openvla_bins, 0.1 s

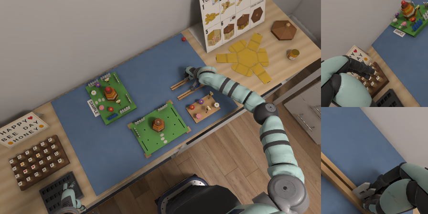R 149 -154 1177, 0 32 95, -52 -81 27, 0, tips 13 33 105, 20 45 105, 5 45 105. L -292 316 787, 0 32 95, 53 80 -28, 81, tips 13 10 103, 18 -89 104, 3 -89 105. Base. Camera 1098, 0 -32 -95

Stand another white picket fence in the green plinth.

128 126 122 128 128 128 0 128 128 128 128 128 128 128 128 129 128 128 128 128 128 128 255 128 128 128 128 128 128 128 128 128 128 128 128
